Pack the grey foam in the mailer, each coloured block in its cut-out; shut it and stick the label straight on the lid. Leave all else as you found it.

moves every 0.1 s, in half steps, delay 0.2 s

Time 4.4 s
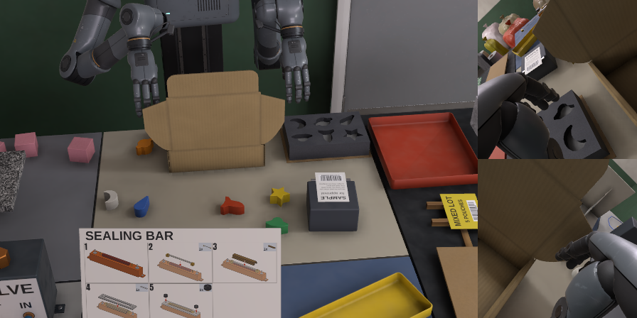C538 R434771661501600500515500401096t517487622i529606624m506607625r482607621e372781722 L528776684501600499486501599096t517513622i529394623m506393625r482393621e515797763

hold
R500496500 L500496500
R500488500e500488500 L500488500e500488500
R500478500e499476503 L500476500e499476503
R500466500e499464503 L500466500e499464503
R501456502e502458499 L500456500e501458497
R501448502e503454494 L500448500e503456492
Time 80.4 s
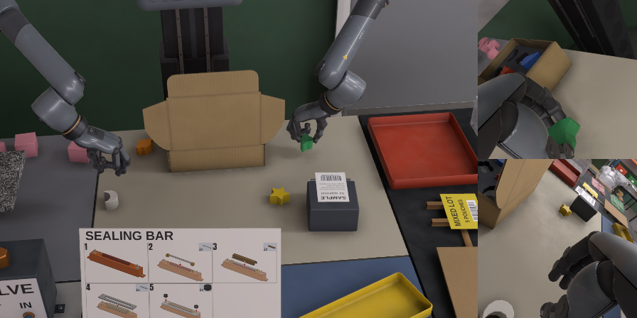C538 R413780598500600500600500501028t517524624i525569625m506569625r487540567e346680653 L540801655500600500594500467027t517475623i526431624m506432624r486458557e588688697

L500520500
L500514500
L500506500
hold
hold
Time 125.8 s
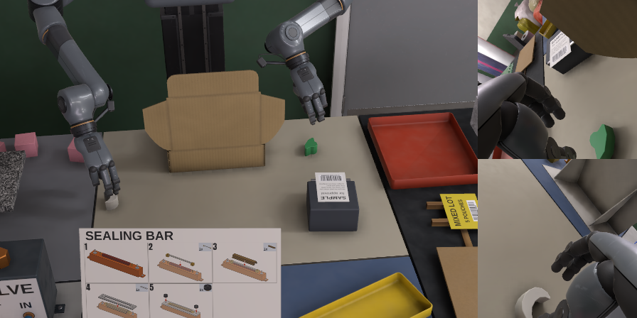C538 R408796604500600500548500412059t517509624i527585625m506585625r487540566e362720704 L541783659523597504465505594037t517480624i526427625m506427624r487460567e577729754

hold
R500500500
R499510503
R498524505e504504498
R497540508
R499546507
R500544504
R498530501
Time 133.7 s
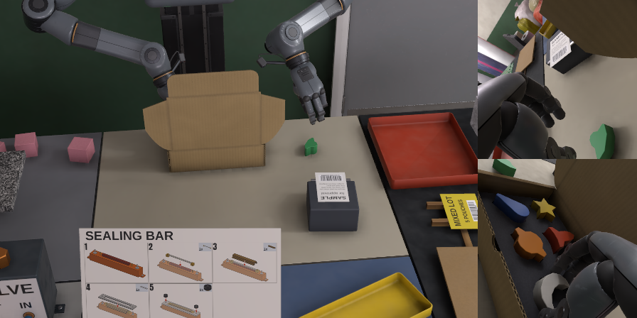C538 R456799669503600501566499424042t516518623i526576624m506577624r487542557e354731713 L541783660523597503465505594037t517480624i526427625m506427624r487460567e577729754

R499504498t500499500i500501500r500499500 L503562501497494495500
R499496498t500498500i500502500m500502500 L501556502497496495500
R498484501t500498500i500502500m500503500e498486496 L500536500497498495500
R500468500t500497500i500503500m500504500e495474494 L500518500
R495456498500502500500t500497500m500502500
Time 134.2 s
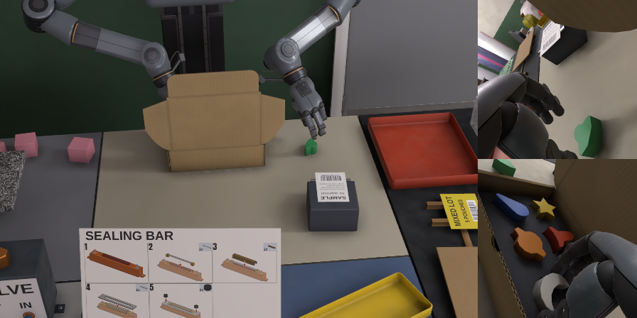C538 R456799668502600502565500424046t516516623i526579624m506579624r487542557e354731713 L542796660527596503462508592048t517485624i526421625m506421624r487460567e575736754

R471446493500510500500r500499505
R442446485500522500500r500498506
R423458477501530502500t501499500r500498506
R411474472499534503500r500500505
R408486467499536503500
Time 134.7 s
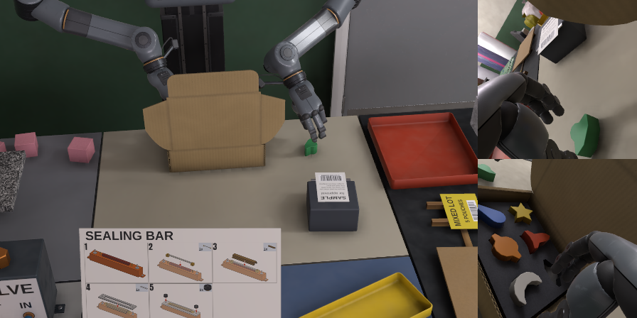C538 R448786666503600501557499418052t516513623i527581624m506581624r487540562e349722715 L542797660527596502461509592048t517485624i526421625m506421624r487460567e574738753

R410494466499536503500r500501503e468472537
R411494463499536503500e474470532
R410490462499536503500r500500501e477472530
R417484458501532502500e484474522
R429480456501526502500
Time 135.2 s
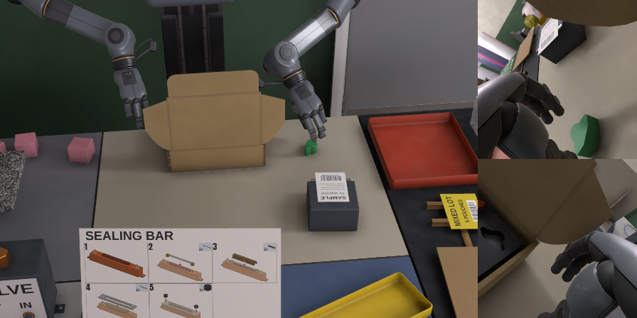C538 R423783658501600500527500404052t517512623i527581624m506581624r487541567e339714725 L542797660527596502462509592048t517485624i526421625m506421624r487460567e574737753

R454484463499518503500
R473490474498510501500
R489496488500504500500
hold
hold
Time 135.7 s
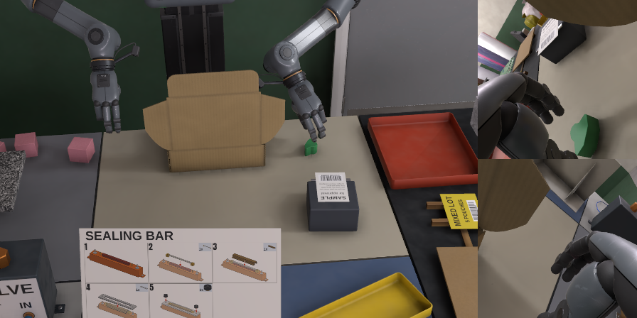C538 R409779648500600500509500400052t517512623i527581624m506581624r487540567e337710729 L542797660527596502462509592048t517485624i526421625m506421624r487460567e574737753

hold
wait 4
L499508498e498500496
L498520496e497502495
L498532496501502502500
L500538496
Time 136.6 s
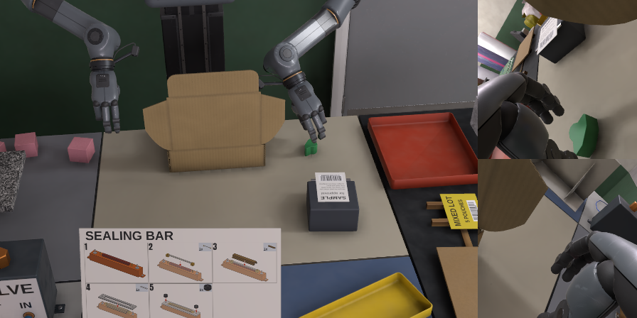C538 R409779648500600500509500400052t517512623i527581624m506581624r487540567e337710729 L542798660527596502462509592048t517485624i526421625m506421624r487460567e574738753

L499534498
L500526500
L501514502
L501504502
hold
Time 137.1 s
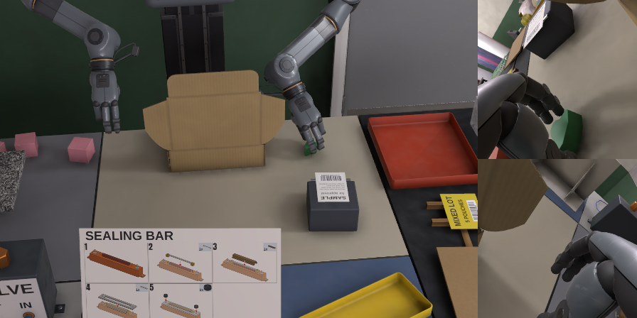C538 R409779648500600500509500400052t517512623i527581624m506581624r487540567e337710729 L542806659527596502462508592048t517485624i526421625m506421624r487460567e572741752

hold
R488500499 Lt500495500i500503500m500503500
R471500497 Lt500490500i499508500m500508500
R448500496 Lt500488500i499512500m500512500
R434500494 Lt500498500i500501500m500501500
R444500496 Lt500494498i500501499m500502499r500500499
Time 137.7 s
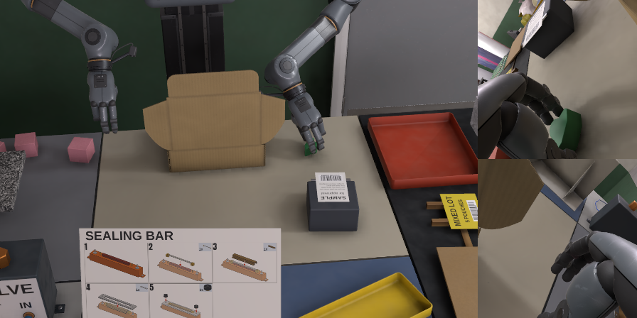C538 R406779648500600500509500400052t517512623i527581624m506581624r487540567e336709730 L542807659527596502462508592041t517481624i526424625m506424624r487460567e572741753

R461500495 Lt501488497i500503499m500503498r500500497
R481500499 L500502500t501484496i499508499m500508498
Lt501487497r500500497
Lr500500497
L500498500i499508498m500507498r500500497
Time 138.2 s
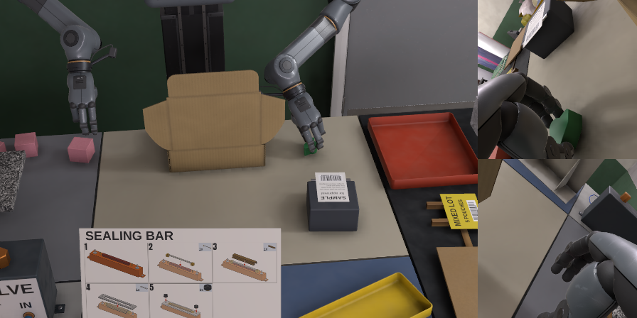C538 R394779647500600500509500400052t517512623i527581624m506581624r487540567e333704737 L542807659527596502462508592029t517474623i526428624m506428624r487460564e572741753

L500488500r500500497
L498474501500502500500r500500497
L489454508498506501500
R500500500 L474438518498512501500t501491498i500504499m500504499r500499498
L451434531500522500500r500499498
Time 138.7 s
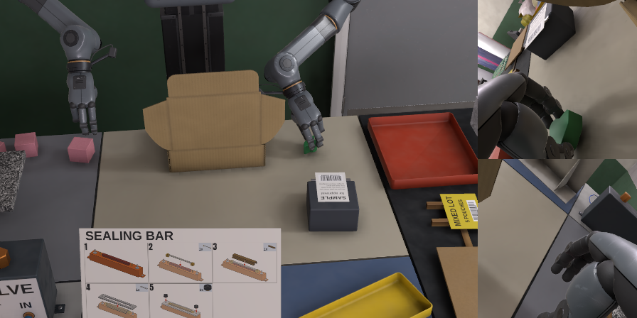C538 R394779647500600500509500400052t517512623i527581624m506581624r487540567e333704737 L542804659527596502463508592029t517474623i526429624m506429624r487460560e573740753

L432436534502528499500e514470504
L419444531500530500500i500505499r500499499e503480494
L411454524500530500500t501489498i500506499m500506498e497494486
L406464518501532502500t501488497r500498499e489504474
L402470511501532502500
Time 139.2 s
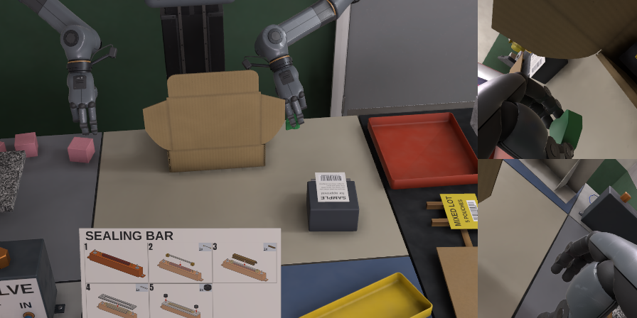C538 R394779647500600500509500400052t517512623i527581624m506581624r487540567e333704737 L528788666527596496482509598029t517474623i526429624m506429624r487459557e576733755

L400476503500532500500
L401482496500534500500
L400488490501534502500
L400494482501536502500e459518445
L401500475501536502500t502488497i499507499e459512443
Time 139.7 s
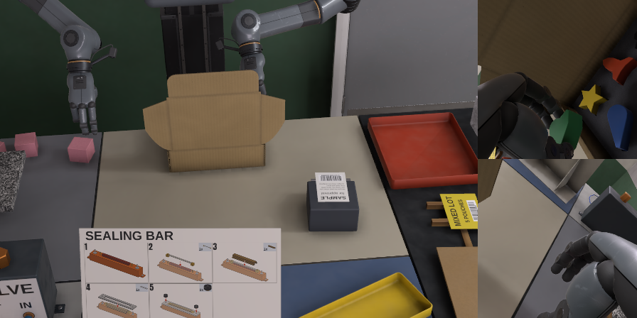C538 R394779647500600500509500400052t517512623i527581624m506581624r487540567e333704737 L501780669525596488512509599029t517474623i526429624m506429624r486457556e571737745

L405508471500536500500t502487497m500507498e455512445
L409516464500534500500e452512448
L414524457499532503500
L425528456499530503500
L437530458501524502500
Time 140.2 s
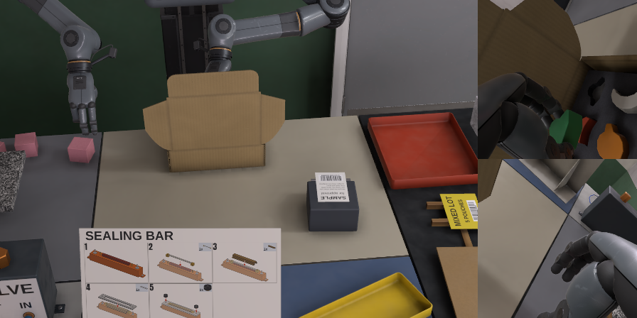C538 R394780647500600500509500400052t517512623i527581624m506581624r487540567e333704737 L475782662520596482543508590029t517474623i526429625m506429624r486457556e559742730

L456524469499516503500
L474516480499510503500
L491510491
hold
L502500499
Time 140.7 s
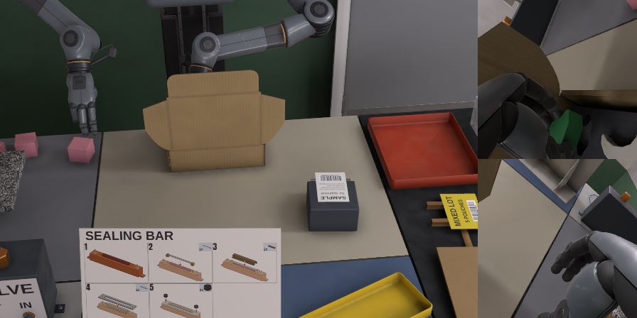C538 R394780647500600500509500400052t517512623i527581624m506581624r487540567e333704737 L459788652516596479560508580029t517474623i526429625m506429624r486457556e548744722

hold
hold
L500502500500496500500
L500508500501494502500
L499514498502492504500
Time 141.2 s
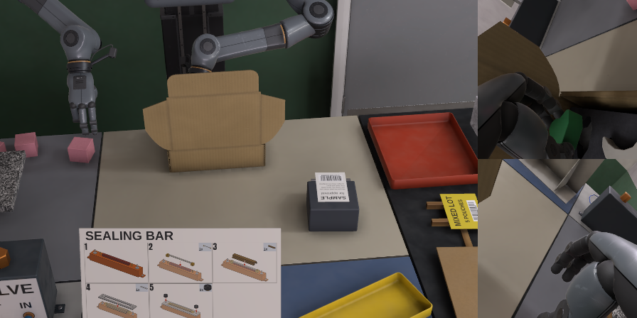C538 R394780647500600500509500400052t517512623i527581624m506581624r487540567e333704737 L459788652515596478560508580029t517474623i526429625m506429624r486457556e548744722

L500516496503488505500
L501516497503490505500
L500516500
L500514500500498500500
L500512500
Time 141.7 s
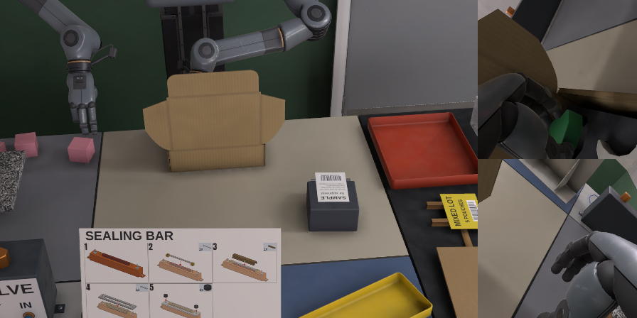C538 R394780647500600500509500400052t517512623i527581624m506581624r487540567e333704737 L459792651513597481553509584029t517474623i526429625m506429624r486457556e546747723

L500508500
hold
hold
hold
L500508500
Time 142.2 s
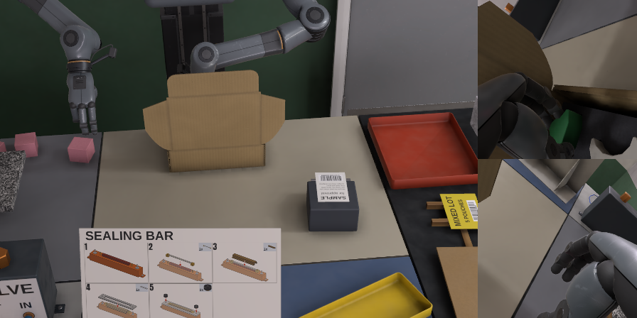C538 R394779647500600500509500400052t517512623i527581624m506581624r487540567e333704737 L459794651514597482552509585029t517474623i526429625m506429624r486457556e546748724

L500514500
L500518500
L500520500e500500500
Le500498500
L503512501
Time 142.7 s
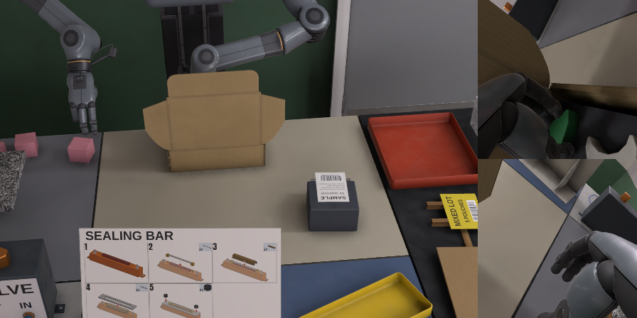C538 R394779647500600500509500400052t517512623i527581624m506581624r487540567e333704737 L459796651513597481552509585029t517474623i526429625m506429624r486457556e545749724

hold
hold
Lt501490498i500505499m500505499
Lt500497500i500502500m500502500
Lt500501500i500499500m500499500
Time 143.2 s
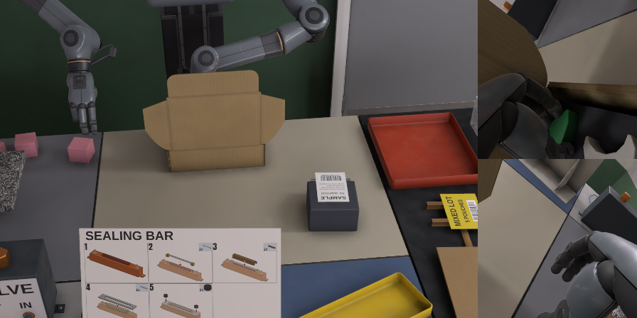C538 R394779647500600500509500400052t517512623i527581624m506581624r487540567e333704737 L459797651513597482552509585028t517474623i526429625m506429624r486457556e545749724

Lt500502500i500499500
Lt500502500i500498500m500498500
Lt500503500i500498500m500498500
Lt500505501i500497500m500497500
Lt500506501
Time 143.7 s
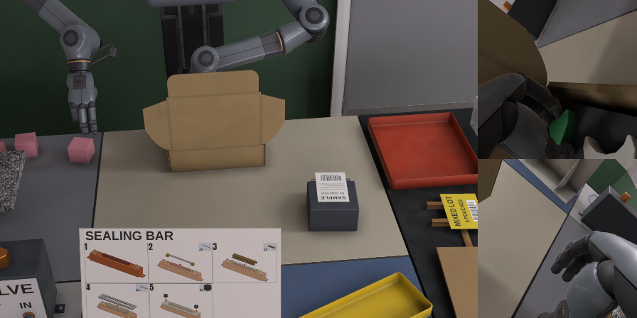C538 R394779647500600500509500400052t517512623i527581624m506581624r487540567e333704737 L459797651513597482552509585032t516475623i526427625m506426625r486457556e545749724

Lt500507501i500499500m500499500
Lt501507501m500501500
Lt501508501
hold
L503504501t501508501
L503496501
L503486501t501508501
L501468502500500500500t500505500
L505454504t500499500r500502504
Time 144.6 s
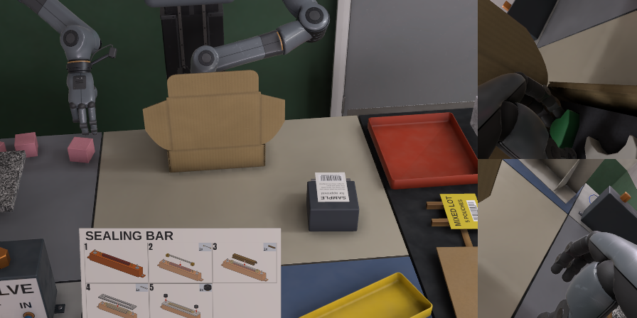C538 R394780647500600500509500400052t517512623i527581624m506581624r487540567e333704737 L459797651514597482552508585041t517483624i526424625m506425625r486457556e545748724

L529450521503494501500t499497500m500499500r500503506
L556452538504486503500r500503507
L576456546505482504500r500501506
L587460545505482504500r500500504e569470550
L595464538506482503500
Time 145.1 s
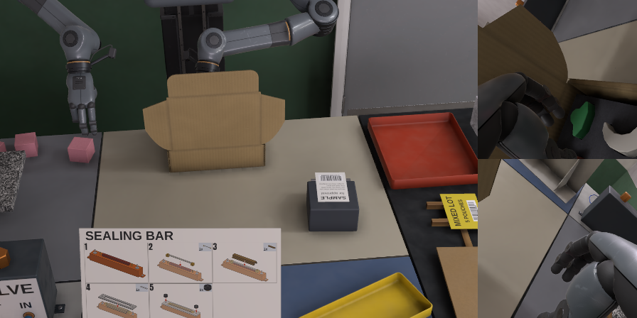C538 R394780647500600500509500400052t517512623i527581624m506581624r487540567e333704737 L467785657513598484547508588041t517482624i526424625m506425625r487460563e552745726

L599468529506482503500r500500501
L602470523506480503500r500500501
L602474518505480504500
L603474511505480506500
L607476505505478506500e545430564
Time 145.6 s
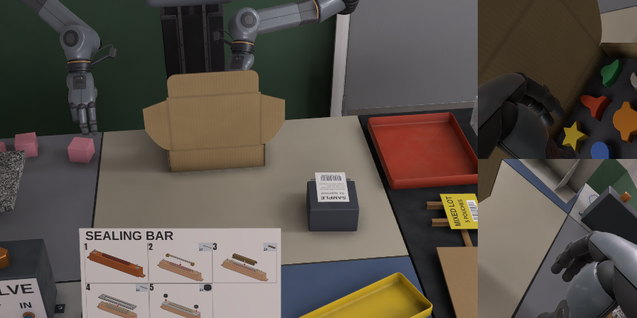C538 R394780647500600500509500400052t517512623i527581624m506581624r487540567e333704737 L493776665511599491531506595041t516482624i526424625m506424625r487460566e570736742

L608476499505476506500
L605476497505476506500
L604474488504472507500
L603476482505470509500
L595482475504474507500
